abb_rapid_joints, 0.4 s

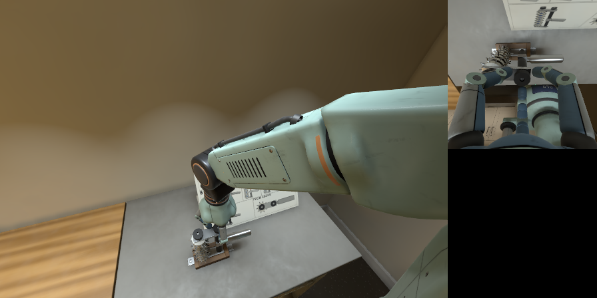R joints -23 -5 128 -4 50 147, 290 125 1043, -1 0 -100, -52 -86 0, 39, tips 0 -28 146, 24 14 147, -24 14 147. Torso joints 273. Base. Camera 54 184 1534, 74 -24 -63, -30 -95 0
MoveAbsJ [-23.3,-4.8,128.0,-4.0,49.9,146.8], vmax, fine, tool0;
g_MoveTo 39.3;
Set_thumb [0.0,-27.9,146.4];
Set_index [23.6,14.0,146.5];
Set_middle [-24.0,13.7,146.7];
Set_torso [273.3];
Set_base [0.0,0.0,0.0];

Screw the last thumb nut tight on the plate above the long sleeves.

MoveAbsJ [-23.4,-4.8,128.0,-4.1,49.8,95.9], vmax, fine, tool0;
g_MoveTo 39.6;
Set_thumb [0.0,-28.0,146.4];
Set_index [24.0,14.1,146.7];
Set_middle [-23.9,13.5,146.7];
Set_base [0.1,0.0,0.0];
